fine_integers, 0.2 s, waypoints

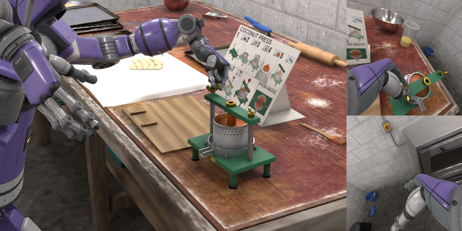R 303 -458 1324, 72 32 -61, 12 -93 -34, 96, tips 15 -12 123, 21 106 124, 4 106 125, -13 107 122. L 546 362 1040, -6 -76 -65, -88 -26 39, 0, tips 14 -36 124, 16 -58 126, 7 -45 62, -10 -44 56. Base. Camera 470 -1335 1678, -3 92 -40, 100 3 -3
30250,-45839,132419,-25348,351,-11291,9600,1494,-1203,12306,2111,10564,12424,395,10633,12533,-1255,10668,12163,54639,36193,104017,19727,-12316,4962,40,1398,-3614,12358,1589,-5799,12557,686,-4510,6209,-989,-4353,5581,0,0,0

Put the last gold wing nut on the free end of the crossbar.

30225,-45825,132428,-25348,352,-11292,9600,1492,-1200,12307,2112,10562,12425,393,10631,12533,-1256,10666,12164,54704,36248,103604,19693,-12291,4970,21,1729,-4663,12069,1739,-4826,12227,683,-4516,6207,-987,-4313,5580,7,-15,0
